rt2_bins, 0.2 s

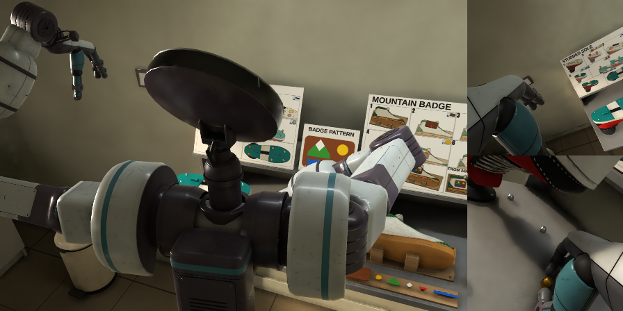R 608 61 -1, 1 0 -100, 94 34 1, 14, tips 24 34 133, 26 82 135, 9 55 93. L 454 521 682, 0 0 -100, -100 0 0, 119, tips 21 14 152, 30 -130 154, 6 -130 154. Base. Camera -634 -244 1216, 79 26 -56, 24 -96 -10

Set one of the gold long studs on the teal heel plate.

0 128 128 127 128 128 128 237 128 132 128 128 125 128 128 128 128 128 128 128 128 128 128 0 128 128 128 128 128 128 128 128 128 128 128 128
